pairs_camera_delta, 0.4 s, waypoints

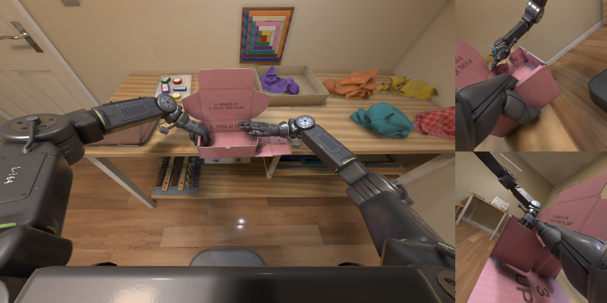R 100 -43 627, -64 54 55, -76 -55 -35, 25, tips 46 87 63, 22 120 82, 3 129 86, -15 122 82, -35 101 74. L -105 -26 626, 11 72 69, -99 6 10, 8, tips 13 -27 104, 18 -47 105, 3 -48 104, -10 -49 102, -23 -48 92. Base. Head 0 52. Camera 1293, 0 -62 -79

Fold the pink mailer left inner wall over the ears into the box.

R: position x=+43 y=-1 z=-36 rotation rx=-1.4 ry=+6.7 rz=+1.0 grip=-1 thumb thumb_x=-1 thumb_y=+1 thumb_z=+0 index index_x=+0 index_y=+0 index_z=+0 middle middle_x=+0 middle_y=+0 middle_z=+0 ring ring_x=+0 ring_y=-1 ring_z=-1 little little_x=+1 little_y=+2 little_z=-1 | L: position x=-1 y=-21 z=-26 rotation rx=+2.3 ry=-2.0 rz=-1.4 grip=+8 thumb thumb_x=+0 thumb_y=+4 thumb_z=+0 index index_x=+0 index_y=-5 index_z=+0 middle middle_x=+0 middle_y=-5 middle_z=+0 ring ring_x=+0 ring_y=-4 ring_z=+0 little little_x=+0 little_y=-5 little_z=+0 | base forward=+0 left=+0 turn_left=+0.0
